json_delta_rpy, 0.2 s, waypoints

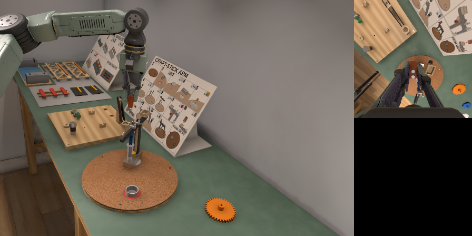R 703 -45 200, 0 0 -100, 59 -81 0, 16. Base. Camera 82 -665 560, 74 51 -44, 61 -78 13

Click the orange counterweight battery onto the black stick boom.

{"arm": {"position": {"x": 9.7, "y": -32.7, "z": 16.5}, "rotation": {"roll": 0.0, "pitch": -0.2, "yaw": -9.3}, "grip": 0.07}, "base": {"forward": -0.1, "left": 0.0, "turn_left": 0.0}}
